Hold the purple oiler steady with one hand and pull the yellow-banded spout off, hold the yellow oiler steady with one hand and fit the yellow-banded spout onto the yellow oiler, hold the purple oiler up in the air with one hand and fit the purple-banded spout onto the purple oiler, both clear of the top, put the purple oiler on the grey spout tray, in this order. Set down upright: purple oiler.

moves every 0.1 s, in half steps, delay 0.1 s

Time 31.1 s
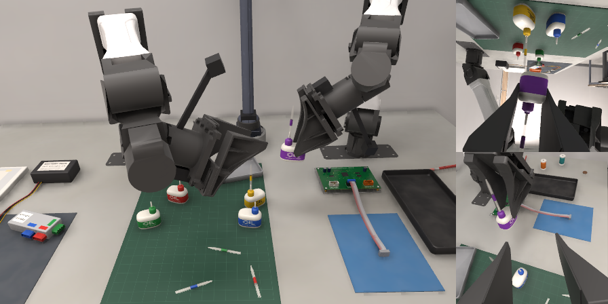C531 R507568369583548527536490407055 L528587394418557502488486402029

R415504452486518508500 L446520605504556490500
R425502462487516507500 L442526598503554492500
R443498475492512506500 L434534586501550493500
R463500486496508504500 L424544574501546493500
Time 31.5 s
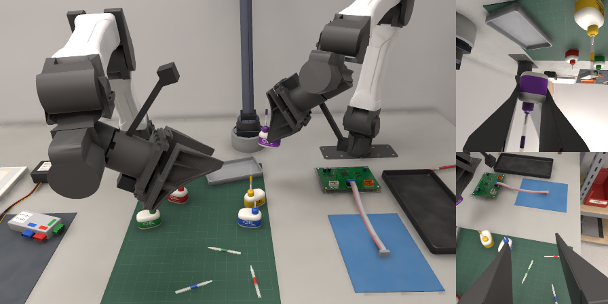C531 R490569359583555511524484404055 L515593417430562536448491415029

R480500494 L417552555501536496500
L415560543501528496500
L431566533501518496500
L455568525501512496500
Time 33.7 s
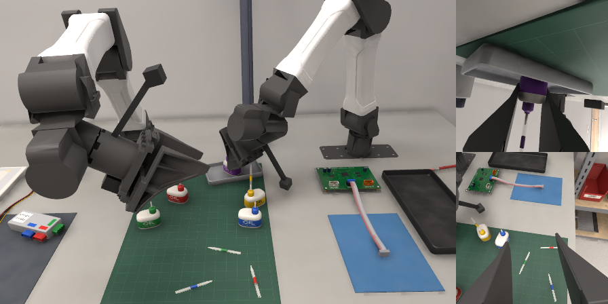C531 R488570358583556510522483404055 L496618428442563552429493430029

hold
hold
L500500500500500500500
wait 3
L500500500500500500519
hold
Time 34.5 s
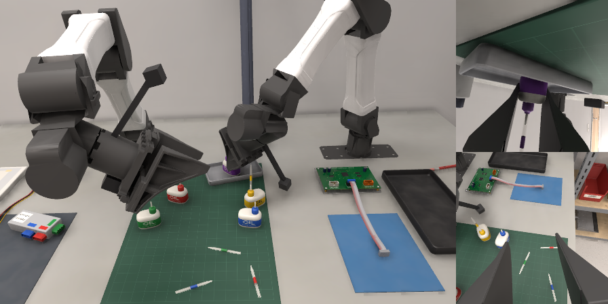C531 R488570358583556510522483404055 L496618428442563552429493430029

hold
hold
hold
L503492494
L507480487499500501500
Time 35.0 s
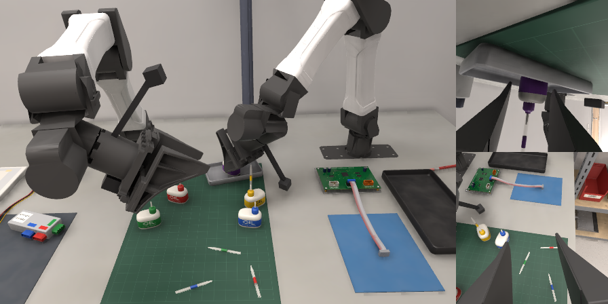C531 R488570358583556510522483404055 L496618428442563552429493430048

L518464479
L535450470499498501504
L562452466499494499500
L589464467499490496503
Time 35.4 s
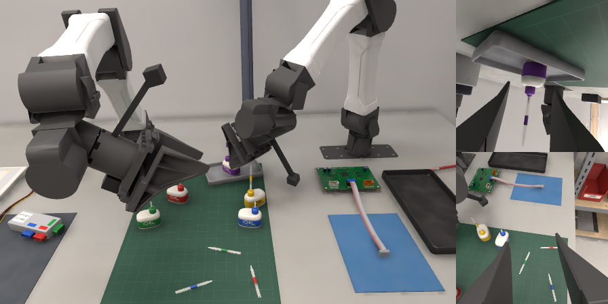C531 R488570358583556510522483404055 L501612423442563551430493429052

L605478466500482492500
L606488462500476489500
L598488448499468487500
L588484432497462486500
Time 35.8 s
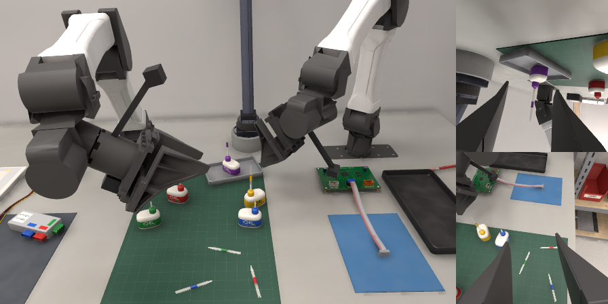C531 R488570358583556510522483404055 L523607414439568541442497419055

L579482418499458484500
L571482412501456482500
L542482412503458483500
L511482418501462487500
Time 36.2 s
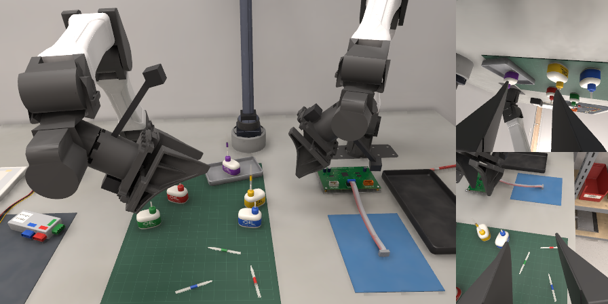C531 R488570358583556510522483404055 L536604397438575523468502405055

L486486435500472492500
L472490455500482494500
L470496470501488496500
L477498480501492499500
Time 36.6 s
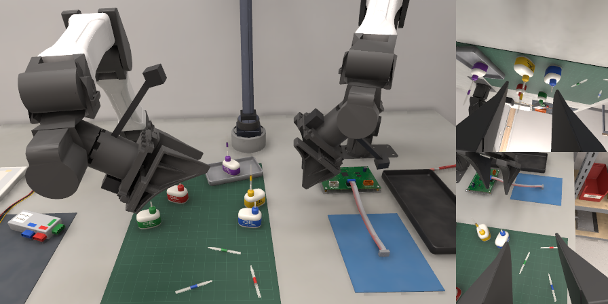C531 R488570358583556509522483404055 L532602387439578514482504402055

hold
hold
L497500497
hold
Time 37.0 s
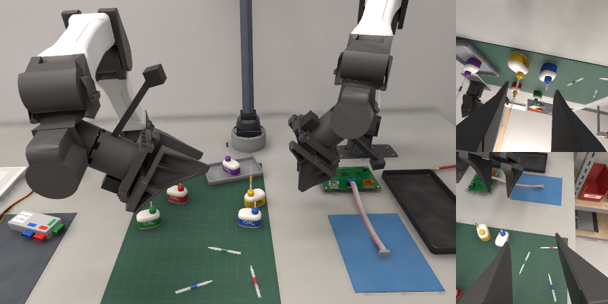C531 R488570358583556510522483404055 L531602386438578514484505401055

hold
hold
hold
hold
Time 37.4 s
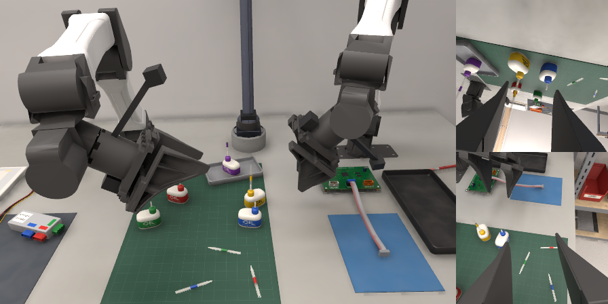C531 R488570358583556510522483404055 L531602386438578514484504401055

hold
hold
hold
hold
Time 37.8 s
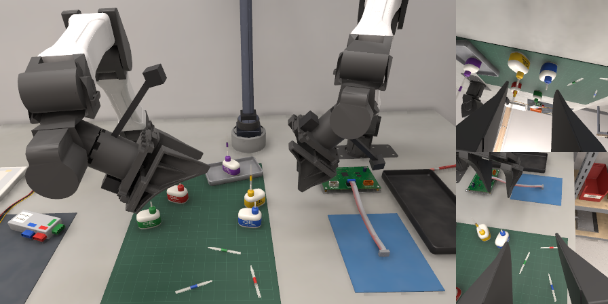C531 R488570358583556510522483404055 L531602386438578514484504401055

done
